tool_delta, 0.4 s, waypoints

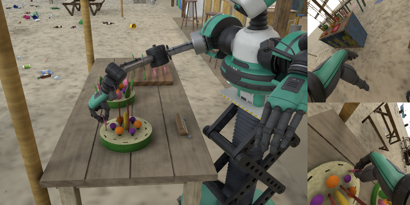R -206 544 929, 17 96 24, -98 19 -8, 2, tips 15 37 124, 24 54 126, 6 54 126, -10 41 59, -21 41 53. L 272 331 501, 1 100 0, 71 0 70, 96, tips 15 12 123, 21 -106 124, 4 -106 125, -13 -107 122, -28 -104 102. Base. Camera 612, 0 45 89, 100 0 0

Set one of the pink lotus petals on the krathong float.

R500502509500500500498t500506498i499497499m500497498r500500501l500500500 L500500500 B500500500
